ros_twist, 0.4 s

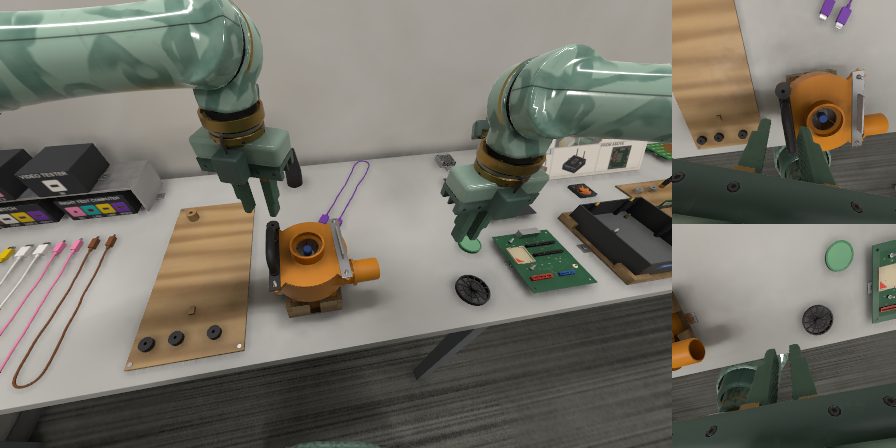R 441 -210 981, 0 -2 -100, 17 -99 2, 14. L 461 115 1022, 1 0 -100, -21 -98 0, 30. Base. Head 0 48. Camera 179 0 1291, 67 0 -74, 0 -100 0

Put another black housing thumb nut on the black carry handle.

right_twist: {linear: {x: 0.000, y: 0.000, z: 0.000}, angular: {x: 0.00, y: 0.00, z: 0.00}}
right_gripper: {position: 0.014}
left_twist: {linear: {x: -0.034, y: 0.000, z: -0.004}, angular: {x: 0.00, y: 0.00, z: 0.00}}
left_gripper: {position: 0.030}
cmd_vel: {linear: {x: 0.000, y: 0.000}, angular: {z: 0.000}}
head: {pan: 0.00, tilt: 0.00}
